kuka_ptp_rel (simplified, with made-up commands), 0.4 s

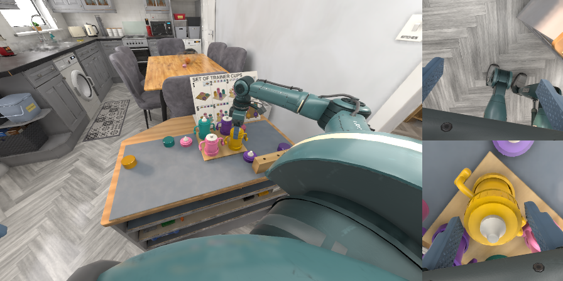R joints 58 76 -57 92 83 -93 162, 429 -471 115, 0 0 -100, -54 84 0, 73. L joints 109 61 -103 111 -80 91 -125, 419 279 199, -1 1 -100, 11 -99 -1, 110. Torso joints 297. Base. Head -38 41. Camera 95 -52 513, 59 -47 -66, -62 -78 0

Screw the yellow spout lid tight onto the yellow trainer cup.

R: PTP_REL {A1 4.34, A2 0.45, A3 -2.39, A4 0.18, A5 1.16, A6 -1.86, A7 -18.62}
L: PTP_REL {A1 -0.07, A2 -0.03, A3 -0.04, A4 0.00, A5 -0.06, A6 -0.08, A7 0.03}
